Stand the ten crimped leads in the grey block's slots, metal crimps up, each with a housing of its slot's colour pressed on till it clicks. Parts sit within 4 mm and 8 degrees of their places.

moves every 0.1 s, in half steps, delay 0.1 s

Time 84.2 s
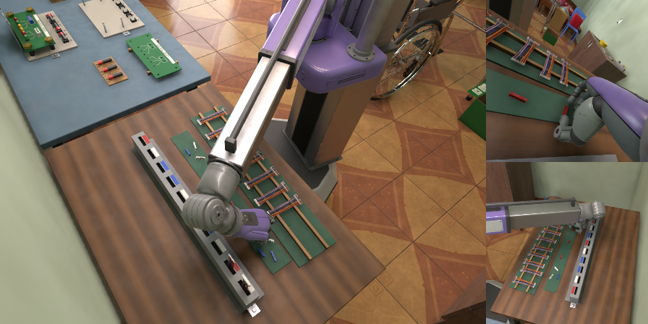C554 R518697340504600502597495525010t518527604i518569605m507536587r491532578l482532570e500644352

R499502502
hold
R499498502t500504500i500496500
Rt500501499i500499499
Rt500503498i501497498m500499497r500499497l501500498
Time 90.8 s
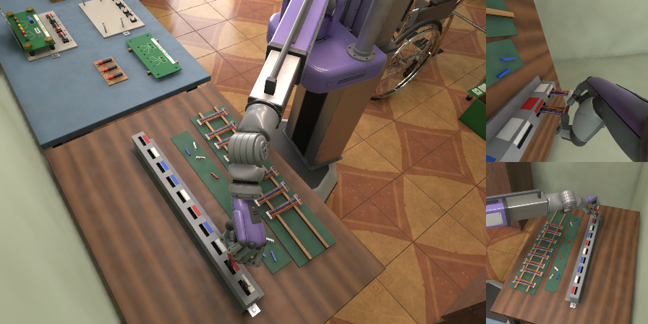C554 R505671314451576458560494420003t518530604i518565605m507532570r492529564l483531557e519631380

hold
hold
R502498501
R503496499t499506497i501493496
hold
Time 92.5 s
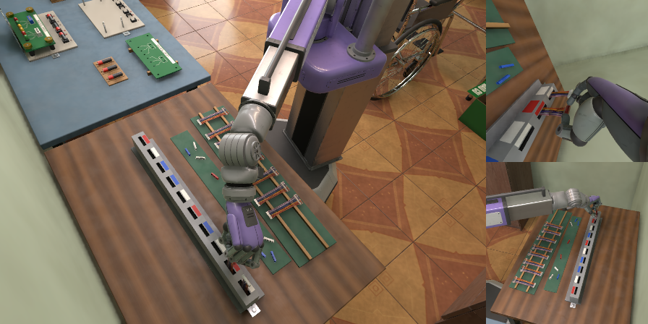C554 R505671314459584464559494420003t517530604i519565605m507532570r492529564l483531557e514627376

R496496499515500480500
R496496499515500480500
R498496499516500478500
R496496501516500476500
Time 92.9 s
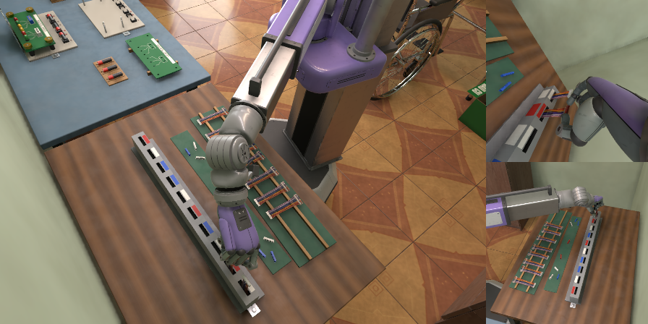C554 R505671314470591472558494419003t517530604i519565605m507532570r492529564l483531557e509625371

R496498501516500476500
R496498501518500479500
R498498499518500479500
R498496499516500476500
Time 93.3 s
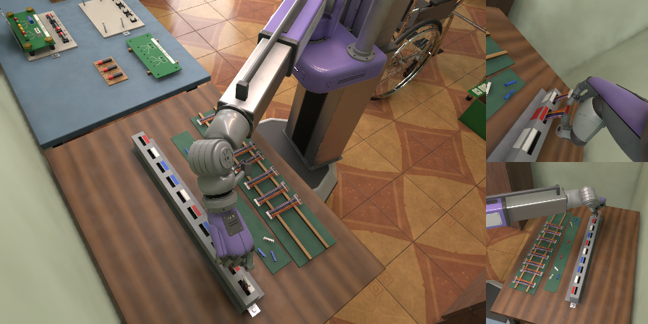C554 R504671314486598484558495418003t517530604i519565605m507532570r492529564l483531557e502623366

R498498499516500476500t502507497
R497498501516500478500
R497498501511500485500
hold
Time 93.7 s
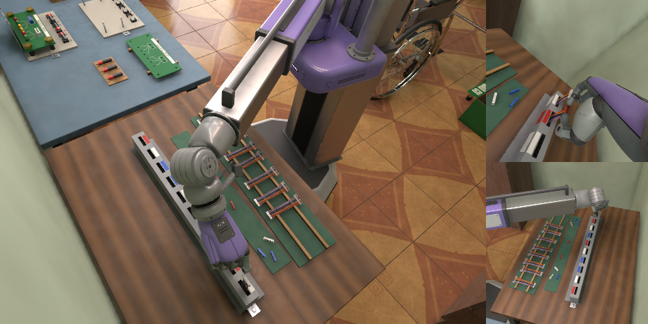C554 R505671314501600495557495418003t518530604i519565605m507532570r492529564l483531557e496622360

Ri500493497
hold
Rt500506497
hold
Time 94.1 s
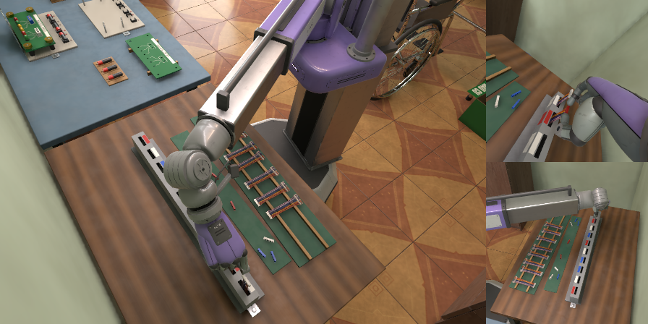C554 R504671314505600498557495418003t518530604i518565605m507532570r492529564l483531557e494622359

R502498501
hold
R501500503
hold
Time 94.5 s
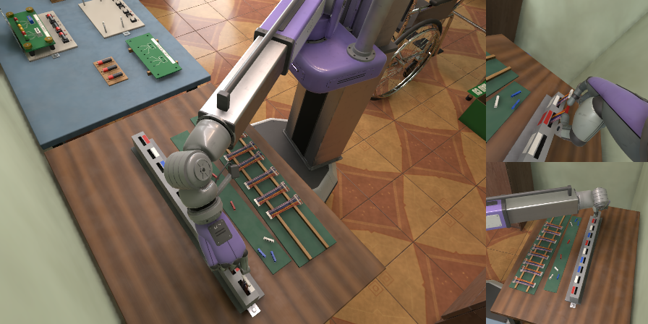C554 R505671314505600498557495418003t518530604i518565605m507532570r492529564l483531557e494622359

hold
hold
R501500503
R501504503
